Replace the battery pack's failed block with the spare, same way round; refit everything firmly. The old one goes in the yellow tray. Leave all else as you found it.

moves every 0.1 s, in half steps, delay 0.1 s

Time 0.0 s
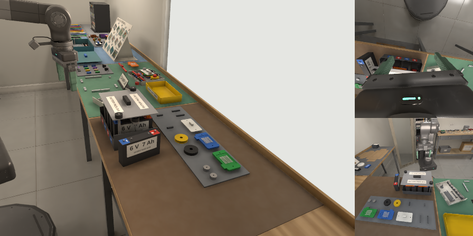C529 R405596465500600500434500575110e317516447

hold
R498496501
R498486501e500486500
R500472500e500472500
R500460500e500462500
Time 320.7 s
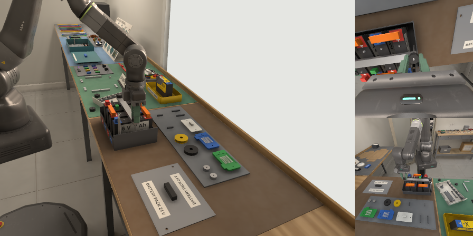C529 R469621451500600500538500407027e406494459

hold
R499486496
R501460491500496500500
R516452467500484500500
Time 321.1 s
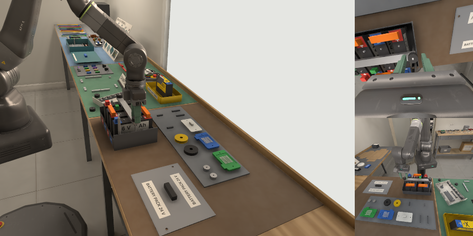C529 R470619451500600500538500407040e406494458

R535468431500464500500
R552488404500448500497
R557496396500438500500
R557498396498432501500
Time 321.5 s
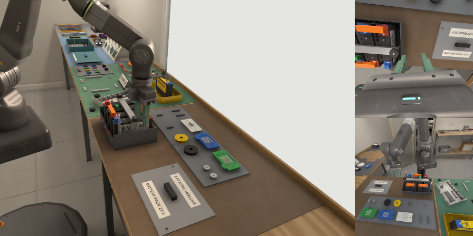C529 R478613435500600501563500422040e407494452

R555498396497428499500
R555500396499424498500
R555504396499422498500
R554518399500422500500
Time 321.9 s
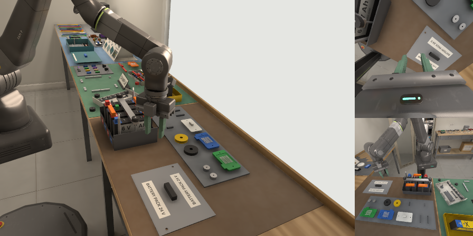C529 R491613413500600500594500466037e417502442

R552534404498424501500
R547556414497430499500
R537576430499436498500
R524586454499446498500
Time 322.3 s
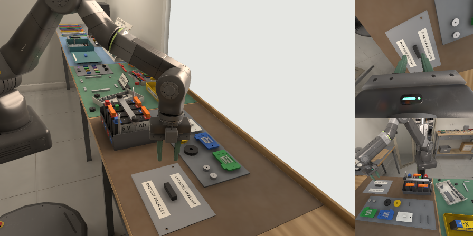C529 R502622393500600500598500519037e429515430

R511582477499458498500
R502556493499474498500
R499524498
hold
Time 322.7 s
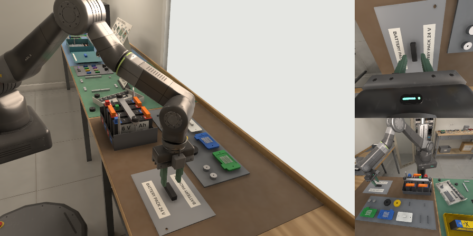C529 R505637388500600500590500544037e437526425

hold
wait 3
R496496501
hold
hold
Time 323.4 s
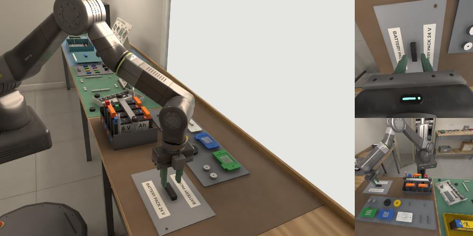C529 R505637388500600500590500544037e437527425

hold
R498526501
R498550501
R498552501
R498532501500498500500
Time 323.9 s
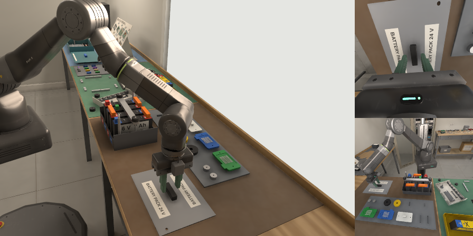C529 R505644388500600500590500544037e438530425

R498514501
R498502501
hold
R498498501500500500463
hold
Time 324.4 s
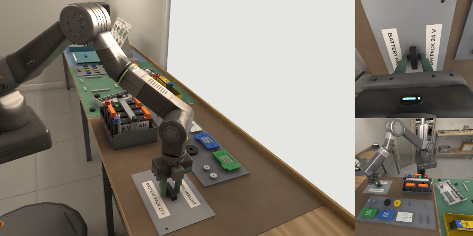C529 R505647388500600500589500545037e440532424

hold
hold
hold
hold
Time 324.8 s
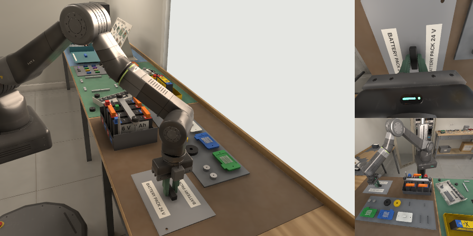C529 R505647388500600500589500545017e440532424

R497496499
R497490499
R498480501
R496464501
R496454501
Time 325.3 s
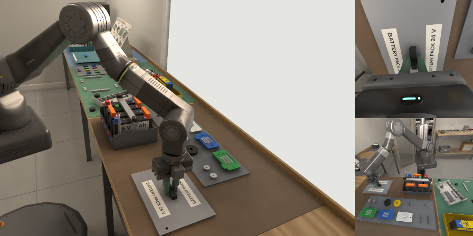C529 R505646388500600500589500545017e439531424

R496466501
hold
R498498501
hold
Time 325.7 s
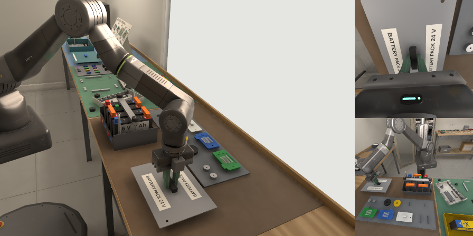C529 R505640388500600500589500545017e437528425

R498492501
R498464501
R495430504
R490402514
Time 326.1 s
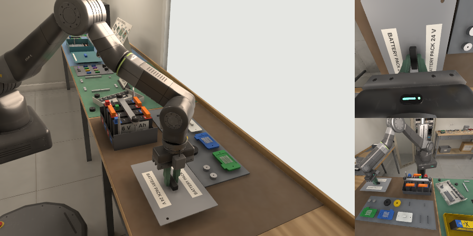C529 R505635388500600500589500545017e437527425

R482388527
R470392548
R460406569
R452430588
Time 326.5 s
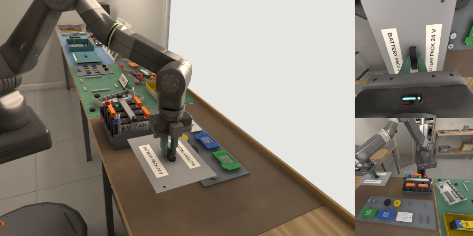C529 R500613396500600500589500545017e427513430

R443452600
R440474607
R438488610
R438494610
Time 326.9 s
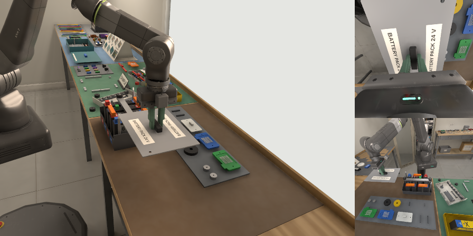C529 R489605418500600500589500545017e414500442

R438496610
R438496610
R438496608
R438496608
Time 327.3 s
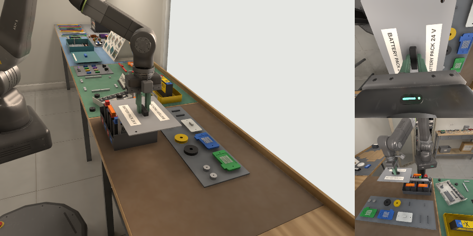C529 R476604441500600500590500545017e403492452

R438496610
R438498610
R440502607
R449508592
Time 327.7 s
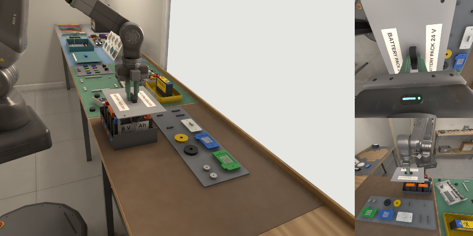C529 R463604464500600500589500545017e392487461

R460514569
R477510538
hold
hold
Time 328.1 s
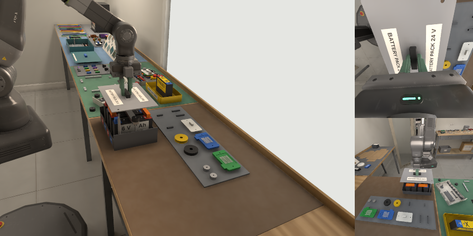C529 R456607477500600500589500545017e388486466

hold
hold
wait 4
R500510500
R500518500
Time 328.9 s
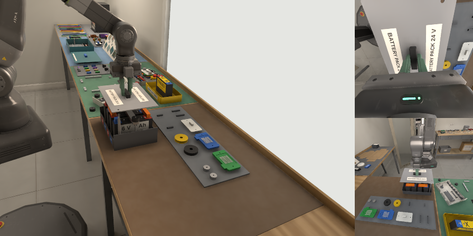C529 R456607477500600500589500545017e388486466

R500520500
R497518499
R497516499
R498514501
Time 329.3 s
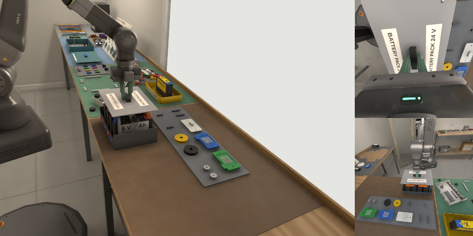C529 R457612477500600500589500545017e391488467

R498512501
R497512499
R497506499
hold
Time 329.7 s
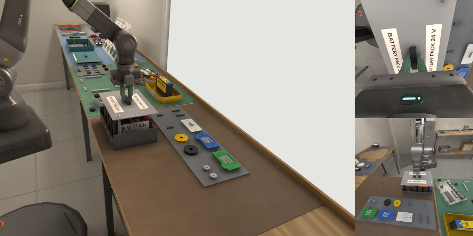C529 R457614477500600500589500545017e393489468

hold
R498502501500500500521
hold
hold
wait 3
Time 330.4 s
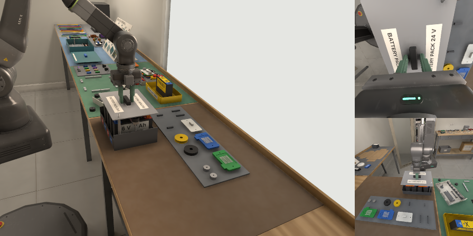C529 R457615477500600500589500545038e393489468

R496482501
R494452506500496500500
R477444531499478498500
R450466570499450498500
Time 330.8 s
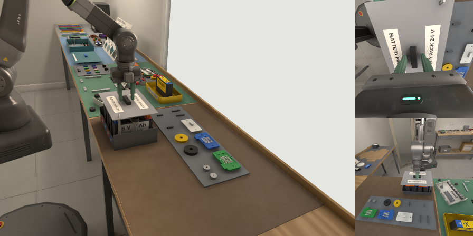C529 R456610477500600500589500546038e390487467

R432488597500426500500
R428496603501414502500
R432498597500410500500
R436500592500410500500
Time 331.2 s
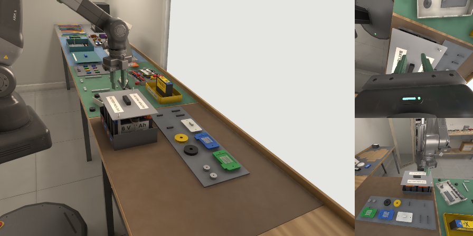C529 R444606495500600500558500582038e380485471

R439500588501410502500
R441500586501408502500
R442500583501408502500
R443500581500410500500
